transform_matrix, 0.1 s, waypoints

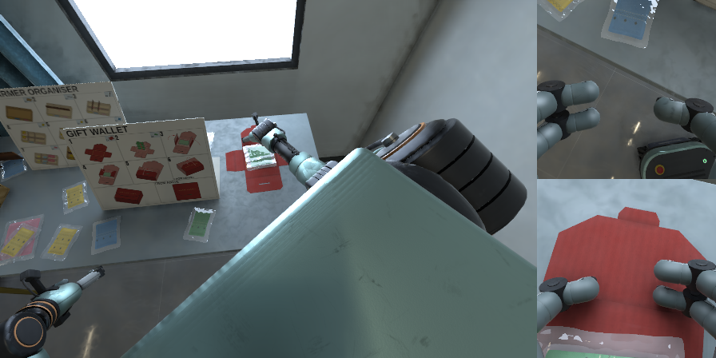R 620 -452 791, 57 -29 -77, -36 -93 8, 40, tips 0 -29 129, 12 28 131, -12 28 132. L 467 253 934, 56 -12 -82, -21 -98 0, 40, tips 0 29 130, 12 -28 131, -12 -28 131. Base. Camera 101 -45 1548, 37 -34 -86, -68 -74 0
right matrix: 0.736 -0.361 0.573 0.620 -0.232 -0.929 -0.287 -0.452 0.636 0.079 -0.768 0.791; gripper: 0.040; thumb: 0.000 -0.029 0.129; index: 0.012 0.028 0.131; middle: -0.012 0.028 0.132
left matrix: 0.800 -0.208 0.563 0.467 -0.171 -0.978 -0.118 0.253 0.575 -0.002 -0.818 0.934; gripper: 0.040; thumb: 0.000 0.029 0.130; index: 0.012 -0.028 0.131; middle: -0.012 -0.028 0.131
base: 0.000 0.000 0.000

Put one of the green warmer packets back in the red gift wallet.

right matrix: 0.800 -0.324 0.505 0.578 -0.202 -0.938 -0.283 -0.438 0.565 0.125 -0.815 0.785; index: 0.012 0.028 0.130; middle: -0.012 0.030 0.133
left matrix: 0.800 -0.208 0.563 0.468 -0.172 -0.978 -0.118 0.253 0.575 -0.003 -0.818 0.934
